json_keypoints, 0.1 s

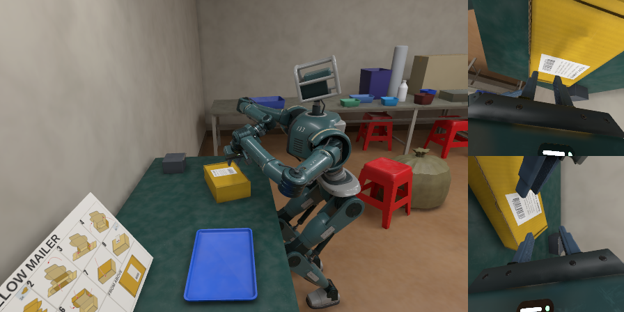R 420 -18 176, 84 20 -50, 49 12 87, 50. L 443 73 137, 13 -56 -82, 98 22 0, 31. Base. Camera 549 1241 672, -9 -92 -39, -99 11 -4
{"right": {"points": [319.2, -41.5, 236.4, 403.2, -21.8, 146.0, 437.3, -13.4, 206.6]}, "left": {"points": [427.5, 140.8, 234.5, 467.6, 78.8, 136.6, 417.9, 67.5, 136.6]}, "base": [0.0, 0.0, 0.000]}

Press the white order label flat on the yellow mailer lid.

{"right": {"points": [319.3, -41.2, 236.4, 403.3, -21.5, 145.9, 437.4, -13.1, 206.5]}, "left": {"points": [418.4, 184.3, 257.7, 467.8, 124.4, 159.7, 399.0, 109.0, 159.8]}, "base": [-0.1, 0.0, 0.000]}
